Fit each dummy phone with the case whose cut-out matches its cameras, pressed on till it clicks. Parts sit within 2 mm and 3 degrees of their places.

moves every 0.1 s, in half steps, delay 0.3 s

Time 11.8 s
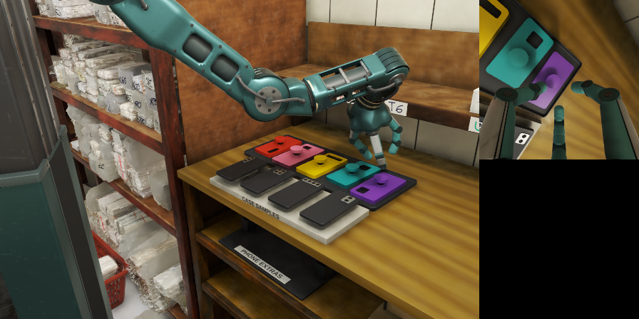C525 R579609475534593511572482433047t500468653i527516653m473516653e508557442

hold
R500502500
hold
hold
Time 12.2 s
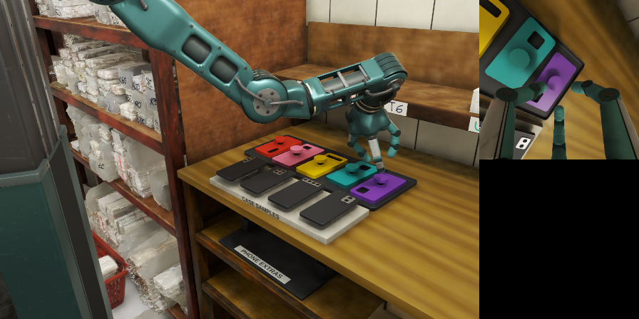C525 R579611475534593511572482433047t500468653i527516653m473516653e508558442

hold
R503510501
R504520503
R507534505
R509542509
R510542506
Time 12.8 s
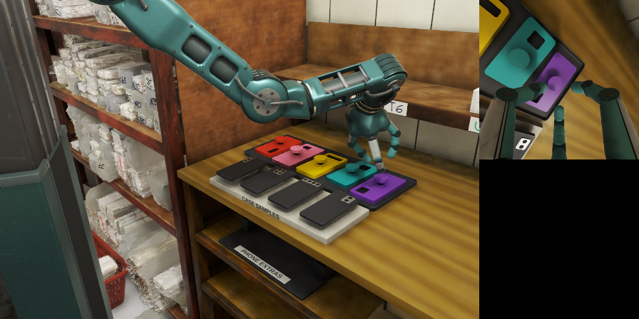C525 R579612475534593511572482433047t500468653i527516653m473516653e508558442

R509538505
R508526503
R505516502
R503508501
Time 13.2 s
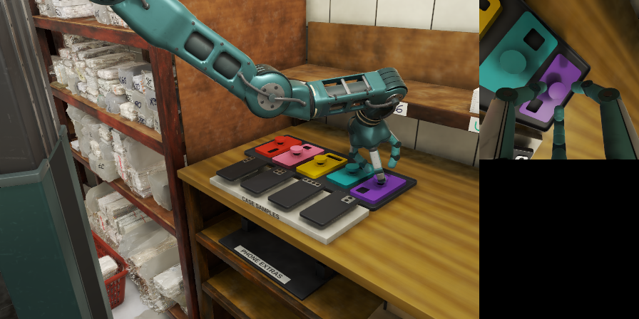C525 R581620477534593511572482433047t500468653i527516653m473516653e510555443

hold
hold
hold
Rt500506500i495497500m505497500
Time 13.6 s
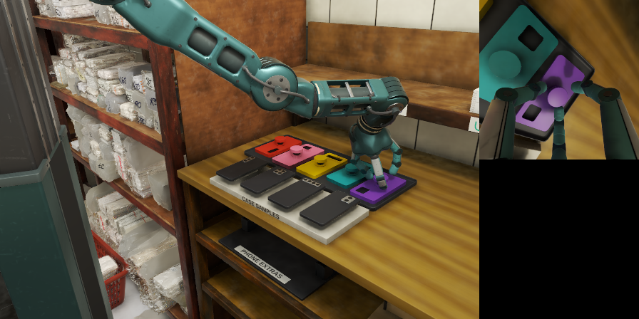C525 R582624477534593511572482433047t500468653i527516653m473516653e512552444

R500502500
R500504500t500506500
Rt500506500i495497500m505497500
R500502500t500506500i495497500m501500500
R500504500t500501500i495497500
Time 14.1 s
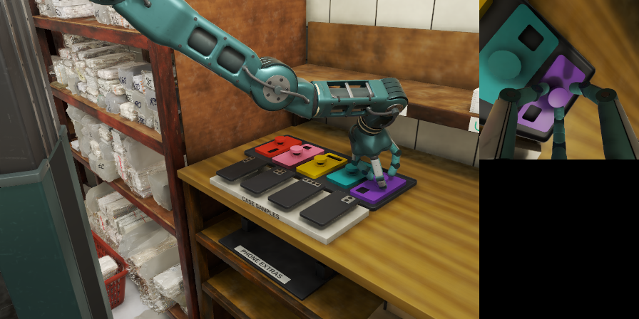C525 R582624477534593511572482433039t500472653i524514653m476514653e512552444

Rt500502499i498499499m503498499
R499506498t500511495i487493493m515491493
Rt500521490i476486485m526485485
R499502498t500527486i469482479m533481479
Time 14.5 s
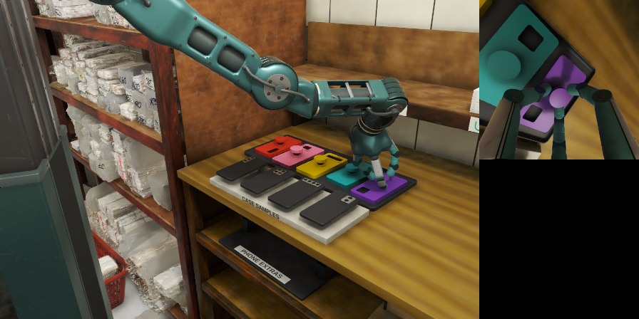C525 R582624477534593512572482433033t500476653i520512653m477513653e513552444

R499490498499498503500
R500474496498492505500
R503452492495480507500
R503438487488470508500
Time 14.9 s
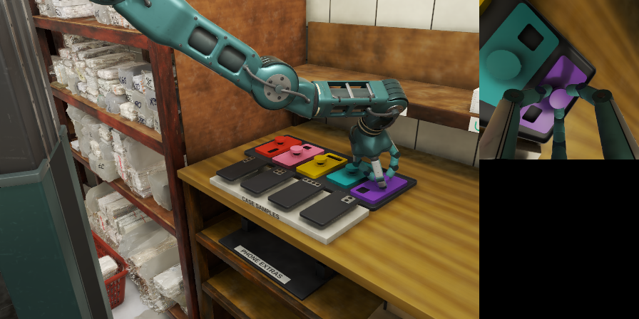C525 R582625477534593512572482433029t500478652i519511652m479512652e513552444

R502442486485458505500
R498456483480448501500
R493472481479438497500
R492484479478430495500
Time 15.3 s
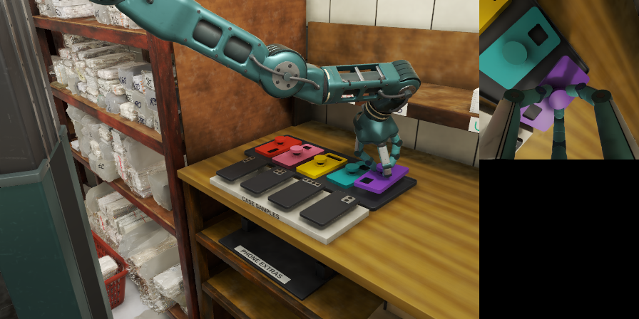C525 R582615475528595511583482447027t500479652i518510652m479512652e517546444

R492492479479422497500
R495492480479418497500
R493494481479414499500
R493494481481412503500
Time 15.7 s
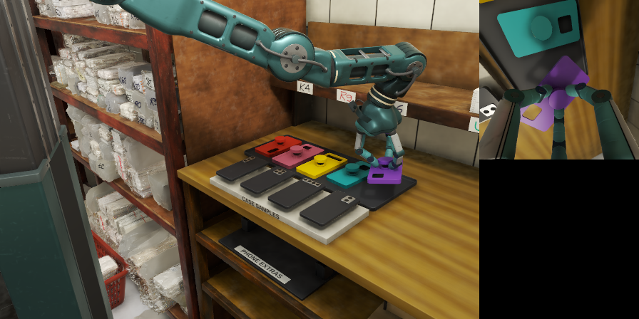C525 R581609471525596509597475493027t500479652i518510652m479512652e520539447

R488492481481410507500
R486492480482410509500
R480494478484414512500
R476494478483418515500
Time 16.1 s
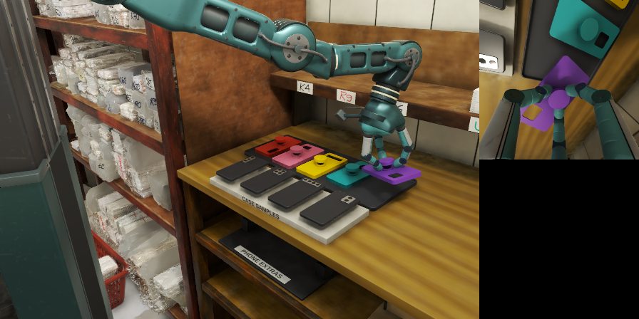C525 R580608467519598510582479554027t500479652i518510652m479512652e521536451

R471492477484424517500
R466494477485428519500
R459494476487436520500
R454494474490442521500
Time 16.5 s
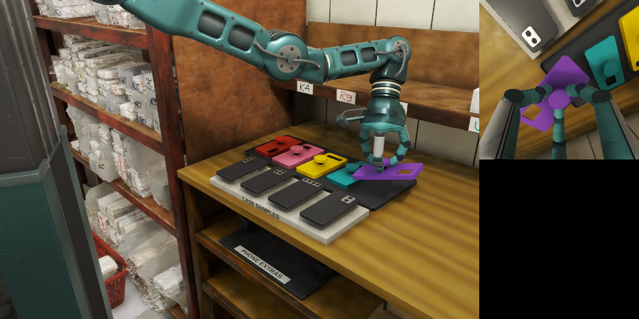C525 R575607462504600505536493593027t500479652i518510652m479512652e518541453

R450494471492448520500
R448494472496450520500
R446494473501454520500
R446494473503456519500
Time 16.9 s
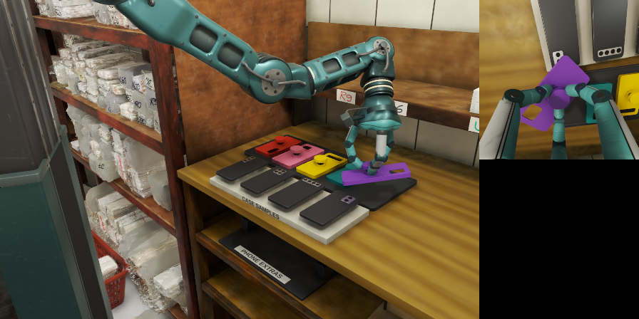C525 R566605456490599496492503600027t500479652i518510652m479512652e510552453

R451494473505456520500i471484480m531481480
R454492474508456521500
R461492475509454522500i471485480m531481480
R467494478508452521500i471485480m531481480
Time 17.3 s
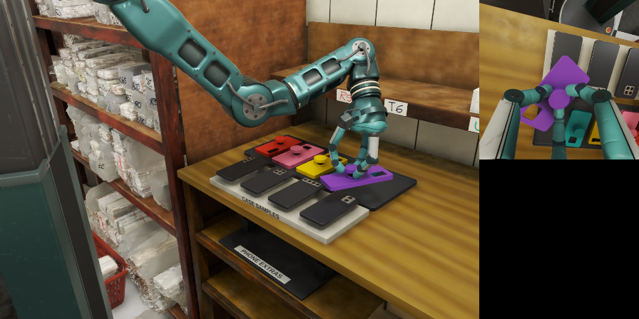C525 R555604450479597491459500591027t500479652i518510652m479512652e501562449

R479496484508458516500i471485480m531481480
R488498488508470512500i471485481m531481480
R495504494505484506500i471485481m531481480
R497510499i471485481m531481480
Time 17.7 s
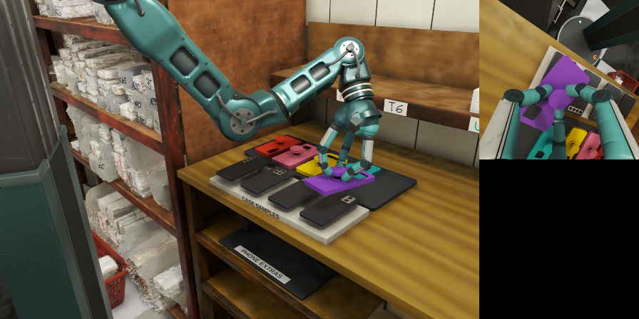C525 R547603445469594488433487573027t500479652i518510651m479512652e495568445

R498510501i471485481m531481480
R501508502i471485481m531481480
Ri471485481m531481480
R500502500i471485481m531481480
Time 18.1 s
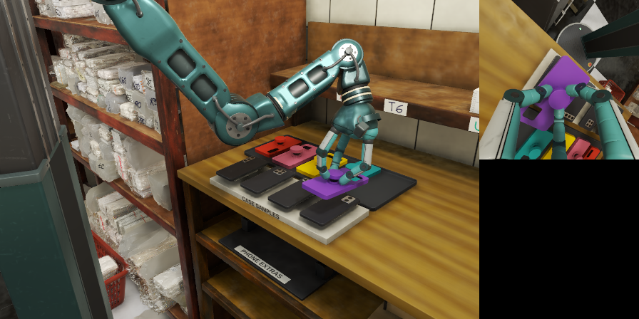C525 R546604444466593487426482565027t500479652i518510651m479512652e493569443

Ri471485481m531481480
Ri471485481m531481480
Ri471485481m531481480
Ri471485481m531481480
Ri471485481m531481480
Ri470485481m531481480
R500500500500498500500i470485481m531481480
R496510497501496497500i470485481m531481480
R491522495503494492500i470485481m531481480
R486536494504492489500t499524487i470485481m531481480
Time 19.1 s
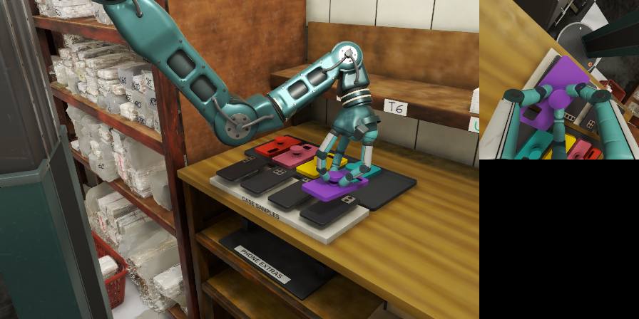C525 R546605444466593487426482565027t500479652i518510651m479512652e493569443

R483544493503492487500t499524487i470486481m531481480
R488542495502494490500t499524487i470486481m531481480
R495536498t499524487i470486481m531481480
R500530500t499524487i470486481m531481480
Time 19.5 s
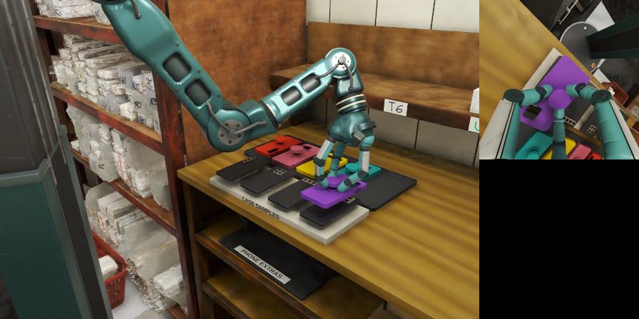C525 R544609444471595488423484562027t500479652i518510651m479512652e488573442

R500526500t499524487i470486481m531481480
R500522500t499524487i470486481m531481480
R500520500t499524487i470486480m530481480
R500524500t499524487i470486480m530481480
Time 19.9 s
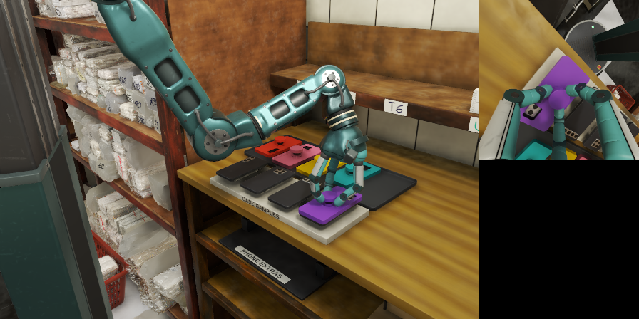C525 R543617443475596488421487559027t500479652i518510651m479512652e482576440

R500526500
hold
hold
R500514500
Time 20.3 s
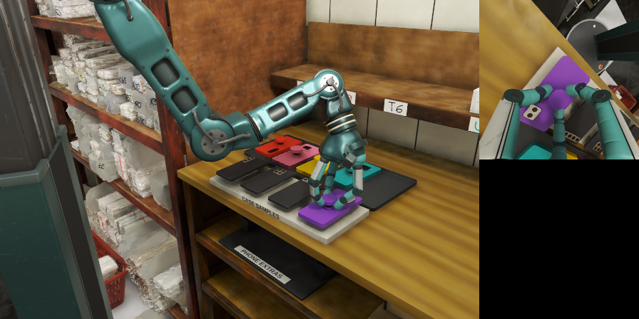C525 R543618443477597488420488559027t500479651i518510651m479512651e482576440

R500504500
R500498500
R500496500
hold
hold
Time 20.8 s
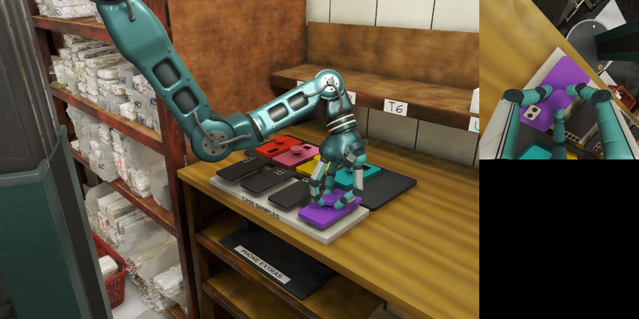C525 R543618443476596488420488559027t500479651i518510651m479512651e482576440

Rt500513494i484491492m517490492
R500498500t500500499i499500500m501500500
Rt500499500i501500500m499500500
R500496500t500499500i501501500m499501500
R500496500t500499500i501501500m499501500
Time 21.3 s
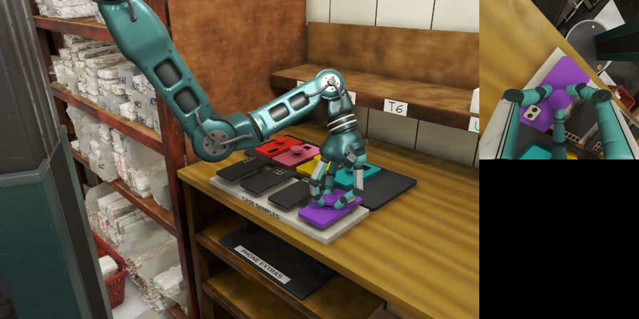C525 R543618443475596488421487559028t500479651i518511651m479512651e482576440

R500494500t500498500i502501500m498501500
R500494500t500495500i505503500m496502500
R500492500t500495500m496502500
R501484502
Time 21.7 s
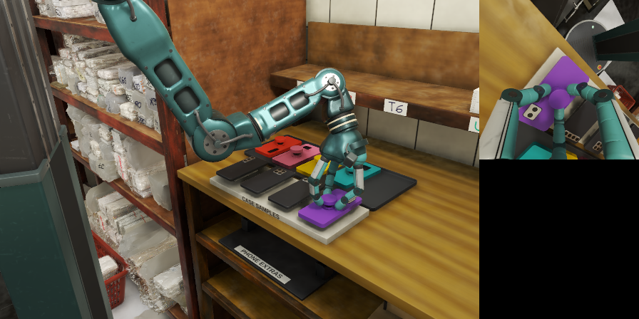C525 R543618443475596488421487559034t500475652i520512652m476514652e482576440

R504472503i502501500m500500501
R506458513502500499500m501499500
R508450530503498496500
R509460558504494496500
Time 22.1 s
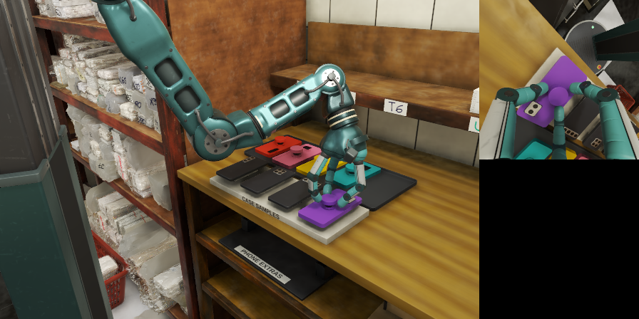C525 R543615443476596488421487559044t500470652i525514652m472516652e483575440

R508480585505492493500
R509496605506492490500
R510504615508490489500
R510508620508490489500
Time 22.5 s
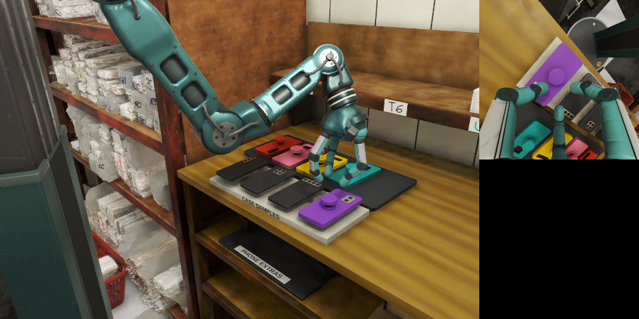C525 R545606452479597490419488557043t500470652i526515652m474515652e486573443

R509508618509490487500
R510508620509490487500
R509508618509490487500
R507508615507490488500
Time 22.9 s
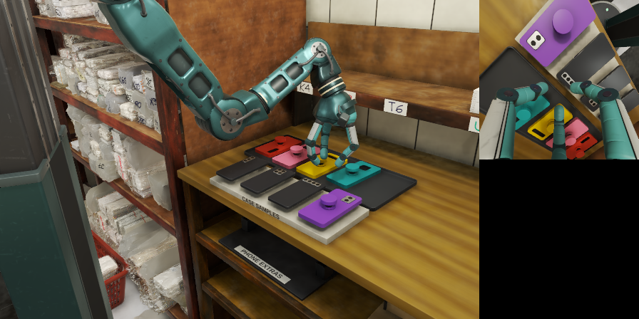C525 R547607476487599493414492551043t500470652i526515652m474515652e487570453

R507508606507490488500
R507504581506492490500
R505504551504494494500
R503506523
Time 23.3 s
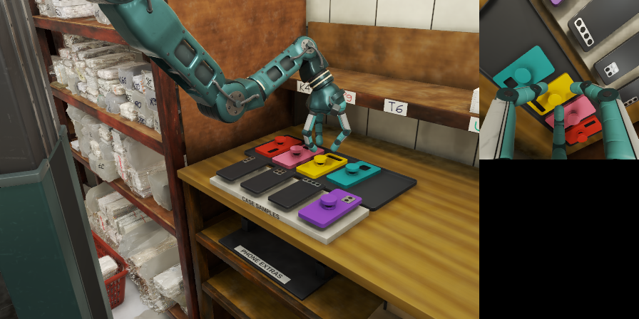C525 R549609500496600497410498544043t500470652i526515652m474515652e487565464

R502510508
R500510500
R499508498
hold
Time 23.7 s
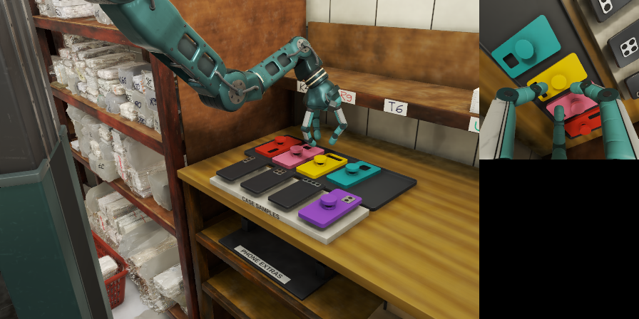C525 R549610510500600499409500541043t500470652i526515652m474515652e488561470

R502502499
hold
R500500500
hold
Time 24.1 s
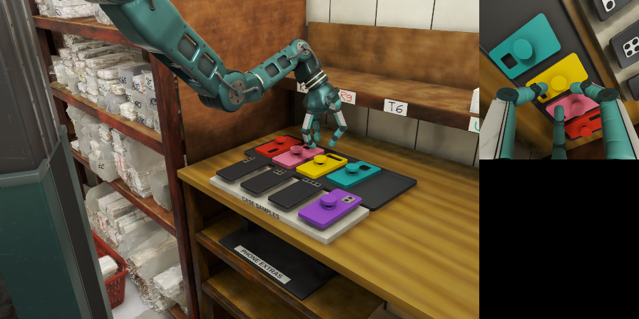C525 R549612510500600499409500541043t500470652i526515652m474515652e488561470

hold
R500510500
R502522499
R501534497
R501542497
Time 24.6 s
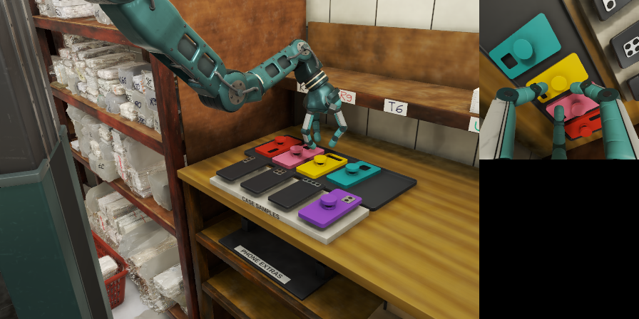C525 R549612510500600500409500541043t500470652i526515652m474515652e488561470

R499544498
R500538500
R500526500
R500516500
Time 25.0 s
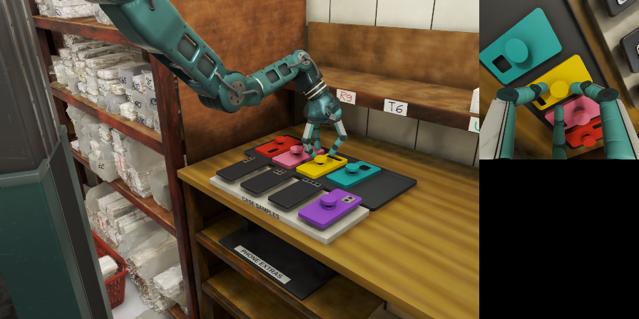C525 R550618510500600499409500541043t500470652i526515652m474515652e488561470

R500508500
hold
hold
hold
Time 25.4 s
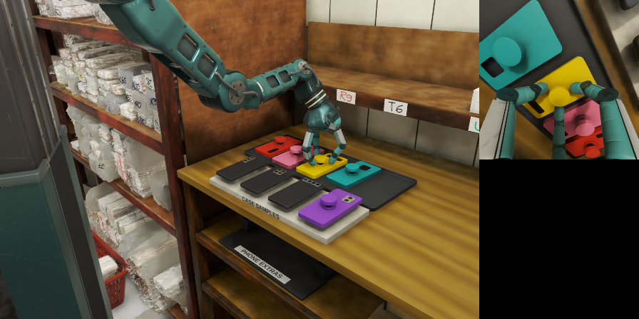C525 R550625510500600499409500541043t500470652i526515652m474515652e488561470

R500502500t500504500i497498500m504498500
hold
Rt500504500m504498500
R500500500t500504500i497498500m504498500
Rt500504500i497498500m504498500
Rt500504500m504498500
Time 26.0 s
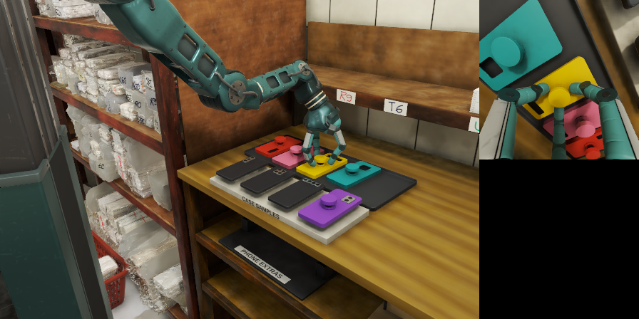C525 R550625510500600499409500541038t500473652i524514652m476514652e488561470

Rt500504499i495497498m505497498
R500498500t500513494i483490491m517490491
R500490500t500522488i472484483m528484482
R499476498t500524487i470483481m530483480
R498456496i472484482m528484482
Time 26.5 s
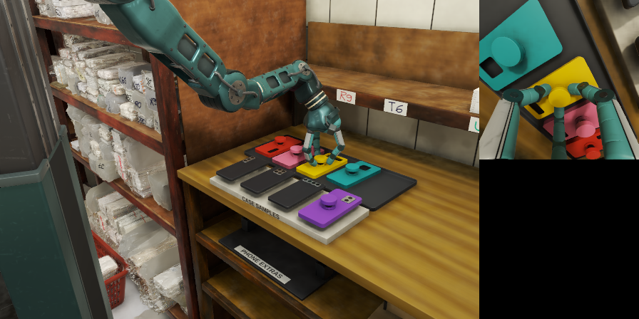C525 R550625510500600500409500541032t500476653i522513652m479512653e488561470

R496440491
R487442473
R476454452
R465468428501498502500
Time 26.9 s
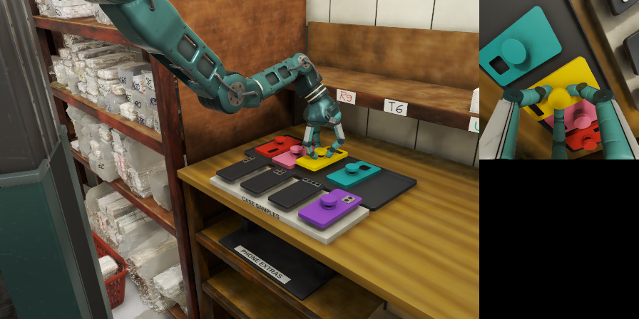C525 R550618509500600500409500541026t500479651i519511651m482511651e487562469

R458476414
R454482407500498500500
R453482405500496500500
R454484407
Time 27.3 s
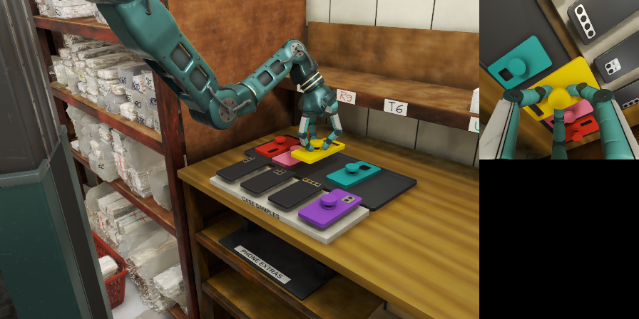C525 R544610498500600500408500540026t500479651i519511651m482511651e483568463

R457484408498498501500
R458484409498498501500
R459484417498498501500
R469488437
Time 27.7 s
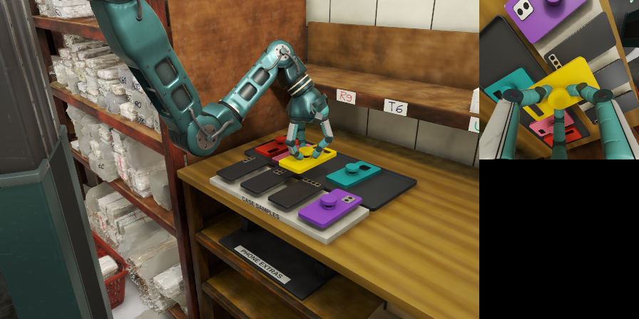C525 R534606478500600501407500538026t500479651i519511651m482511651e473577449

R480494459
R490502480
R497510495
R501510502
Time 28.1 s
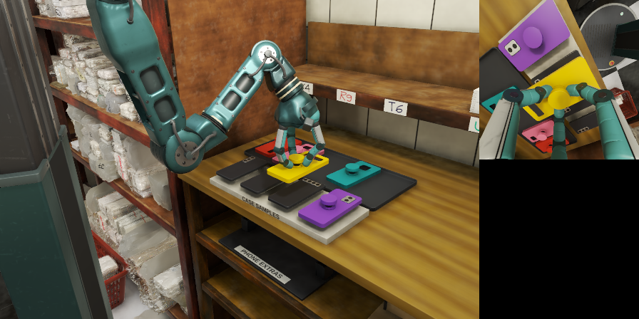C525 R527603463500600500407500537026t500479651i519511651m482511651e465581440

R501508502
R500504500500498500500
hold
hold
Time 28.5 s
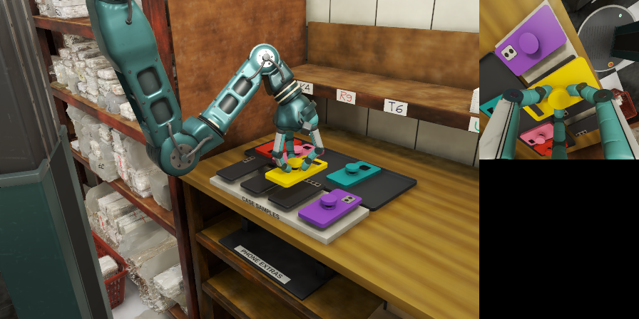C525 R526605461500600500407500537026t500479651i519511651m482511651e463582438

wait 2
R500512500
R500524500
R498540501
R500550500499500498500
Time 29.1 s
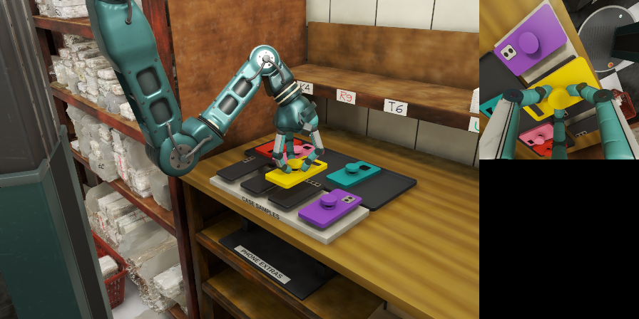C525 R526605461500600500407500536026t500479651i519511651m482511651e462582438

R500548500
R500538500
R501528502
R500524500
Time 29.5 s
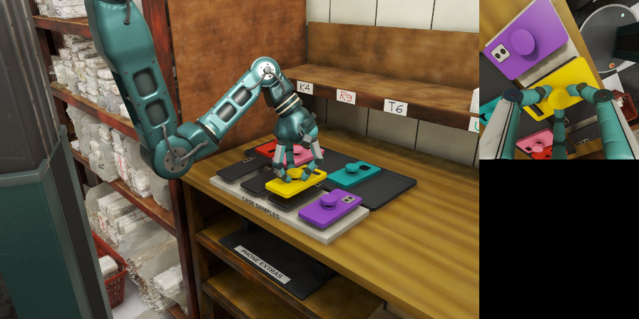C525 R526613461500600500407500536026t500479651i519511651m482511651e459583436

R498520501
R498522501
R498526501
R498528501
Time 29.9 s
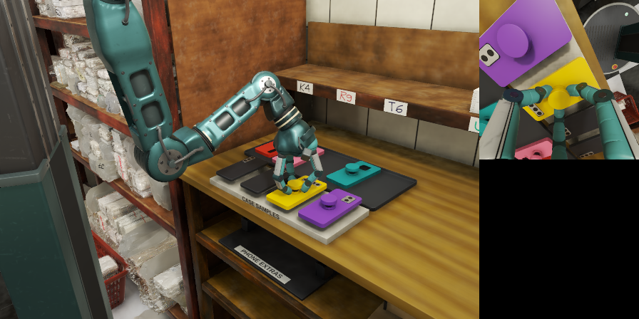C525 R526619462501600499407501536026t500479651i519511651m482511651e457583434

hold
hold
R498514501
R498504501
R498498501
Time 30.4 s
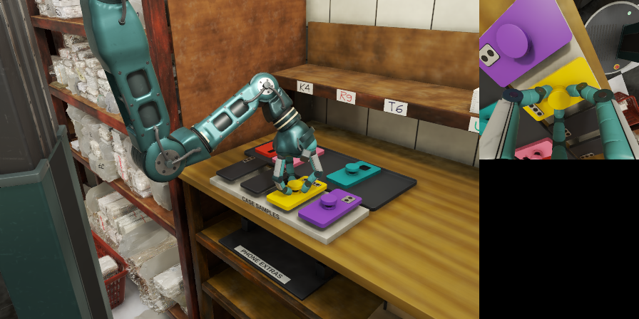C525 R526619462502600500407502536026t500479650i519511650m482510650e457583434

R498496501
hold
hold
Rt500511495i485492493m515492493
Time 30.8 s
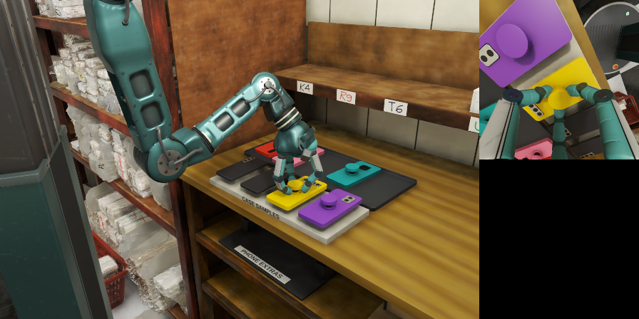C525 R526619462501600500407501536026t500479650i519511650m482510650e457583434

R498498501t500500499i499500500m501500500
Rt500499500i501500500m499500500
Rt500499500i501501500m499501500
Rt500499500i501501500m499501500
R500498500t500499500i502501500m498501500
R500488500t500498500
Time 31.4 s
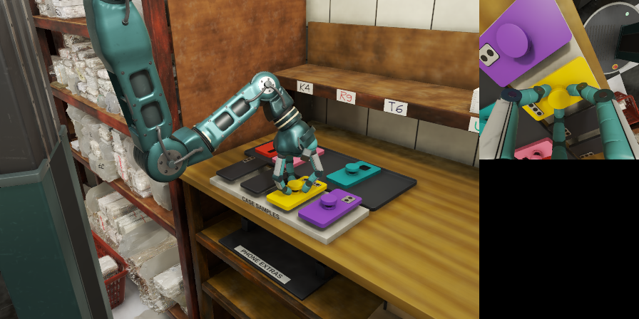C525 R526619462501600500407501536030t500476651i520512651m480511651e457583434

R500476500t500499499i502501499
R503456501
R507446505i501500500m498501500
R524450517500498500500t500498501i502501501m497502500
R541468533t500497502i502501502m497502501
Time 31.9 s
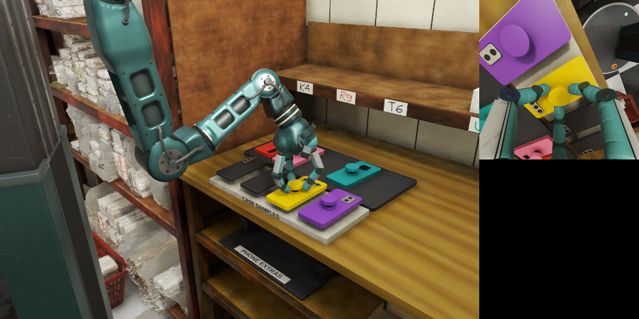C525 R526617462501600500407501536035t500474651i523513651m478513651e458583435

R561486548501498502500t500497502i502501501m497502501
R576500559501498502500t500498501i502501501
R582506562500496500500
R580508563t500499500
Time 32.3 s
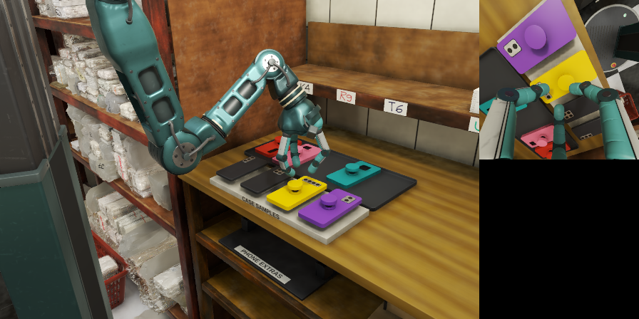C525 R531607465501600500406501535039t500472651i524514651m476514651e465581440

R580506563502496499500
R582506562502496499500
R578506560
R572506556501498497500
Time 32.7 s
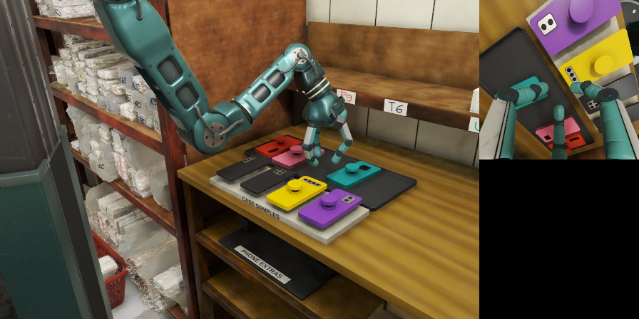C525 R547608478500600499406500533043t500470652i526515652m474515652e480575450

R555506544501498497500
R536504529
R518506514502498499500
R506510504
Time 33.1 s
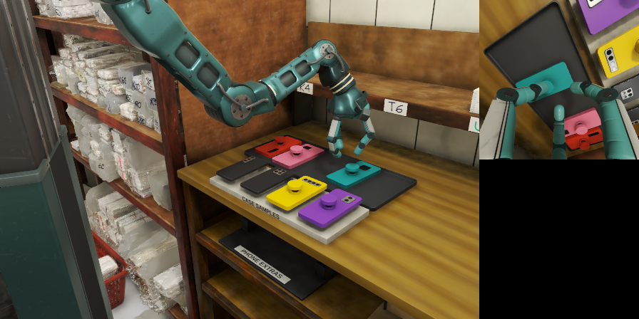C525 R561609489499600500405499532043t500470652i526515652m474515652e493564459

R500510500
R499508498
R500506500
hold
